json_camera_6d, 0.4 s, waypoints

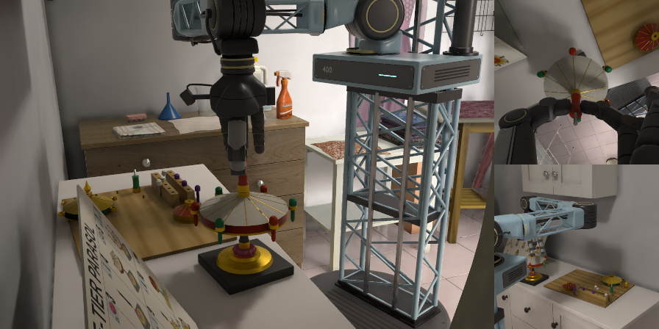R -12 9 895, 2 95 30, 6 -30 95, 11, tips 0 -20 156, 30 118 161, 0 15 159, -30 120 161. Base. Camera 1283, -2 -95 -30
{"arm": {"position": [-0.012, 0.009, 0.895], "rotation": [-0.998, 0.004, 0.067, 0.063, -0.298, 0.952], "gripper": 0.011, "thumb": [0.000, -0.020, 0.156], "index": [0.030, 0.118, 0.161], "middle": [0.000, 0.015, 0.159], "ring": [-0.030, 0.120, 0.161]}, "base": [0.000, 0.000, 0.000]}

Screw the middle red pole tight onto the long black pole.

{"arm": {"position": [-0.010, 0.011, 0.894], "rotation": [-0.776, -0.170, 0.608, 0.631, -0.242, 0.737], "gripper": 0.000, "thumb": [0.000, -0.014, 0.154], "index": [0.030, 0.106, 0.170], "middle": [0.000, 0.004, 0.153], "ring": [-0.030, 0.107, 0.169]}, "base": [-0.001, 0.000, 0.000]}
